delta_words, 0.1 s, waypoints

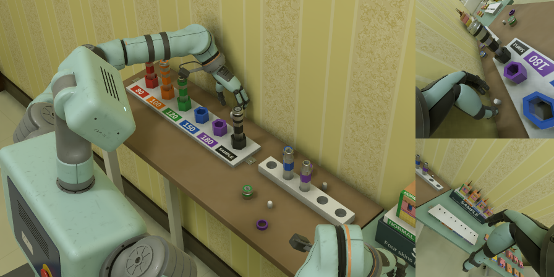R 207 908 633, 0 100 0, 82 0 57, 81, tips 13 -10 103, 18 89 104, 3 90 105. L 5 1191 1432, 4 100 6, -84 0 54, 38, tips 13 -15 105, 20 -65 105, 5 -64 105. Base. Camera 1237, -3 67 74, 100 5 0

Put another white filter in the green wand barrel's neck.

R right 0 L right 0 tipaway 0 open 1t500501500i500499501m500500500 B500499500
